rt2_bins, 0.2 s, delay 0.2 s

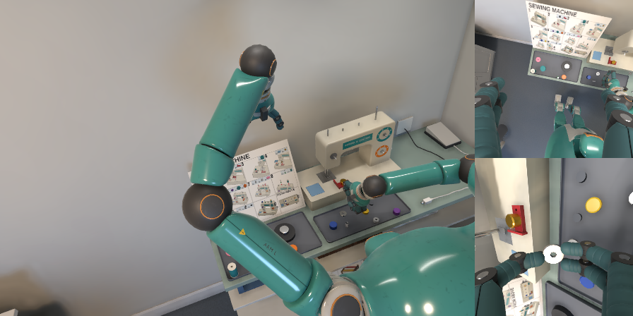R 502 -119 90, 55 -1 -84, -83 -5 -55, 19, tips 0 -20 130, 12 16 131, -12 16 131. L 423 230 601, 27 6 -96, 14 -99 -2, 126, tips 0 75 145, 12 -74 147, -12 -74 147. Base. Camera -246 401 1136, 75 -13 -65, -30 -94 -17

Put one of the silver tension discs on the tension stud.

0 138 127 141 164 103 94 248 128 128 128 128 128 128 128 128 128 128 128 128 128 128 128 0 128 128 128 128 128 128 128 128 128 128 128 128
